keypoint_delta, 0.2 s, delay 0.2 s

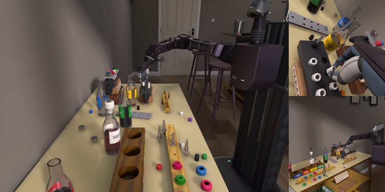R -12 334 1128, -1 100 2, -78 0 -62, 3, tips 14 28 104, 13 49 105, 6 38 53, -9 36 47, -19 35 43. Base. Camera 1245, 0 35 94, 100 1 0

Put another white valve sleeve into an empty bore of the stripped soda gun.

R500515501497500497504499502t502524489i505476489m500500500r500500500l500500501 B500500500
